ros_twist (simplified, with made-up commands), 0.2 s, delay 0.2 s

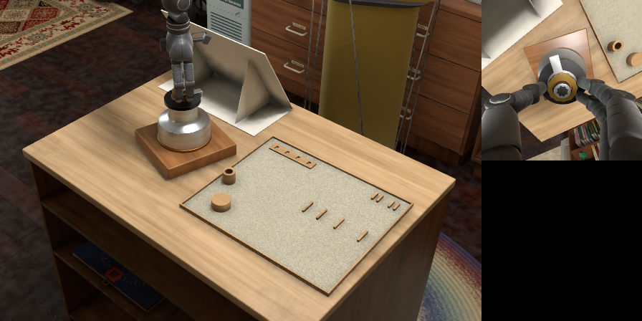R 630 -489 207, 0 -1 -100, 91 42 -1, 55, tips 0 -40 177, 15 37 178, -15 39 178. Base. Camera 2101 -9 1175, -77 -16 -62, -21 98 0

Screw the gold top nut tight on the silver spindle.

twist: {linear: {x: 0.000, y: 0.000, z: 0.000}, angular: {x: 0.00, y: 0.00, z: 0.00}}
gripper: {position: 0.088}
thumb: {thumb_x: 0.000, thumb_y: 0.000, thumb_z: 0.000}
index: {index_x: 0.000, index_y: 0.000, index_z: 0.000}
middle: {middle_x: 0.000, middle_y: 0.000, middle_z: 0.000}
cmd_vel: {linear: {x: 0.000, y: 0.000}, angular: {z: 0.00}}
